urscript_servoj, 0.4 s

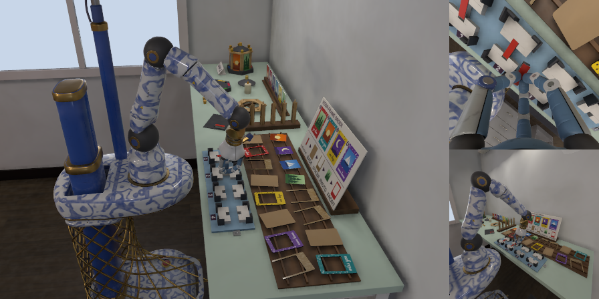R joints 34 11 10 123 11 59 50, 349 -70 74, -11 25 -96, 15 -95 -27, 2, tips 0 -14 146, 5 3 147, -7 3 146. Torso joints 483. Base. Camera 208 -1267 895, 9 85 -52, 99 -11 0
servoj([0.5922, 0.2006, 0.1786, 2.1387, 0.1857, 1.0355, 0.8743])
rq_move(251)
set_thumb([0.000, -0.014, 0.146])
set_index([0.005, 0.003, 0.147])
set_middle([-0.007, 0.003, 0.146])
set_torso([0.483])
set_base([0.000, 0.000, 0.0000])

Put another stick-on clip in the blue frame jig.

servoj([0.7347, 0.3179, 0.1343, 2.0609, 0.1796, 1.0277, 0.8463])
rq_move(255)
set_thumb([0.000, -0.010, 0.144])
set_index([-0.003, -0.001, 0.142])
set_middle([0.001, -0.001, 0.142])
set_base([0.000, 0.000, -0.0001])
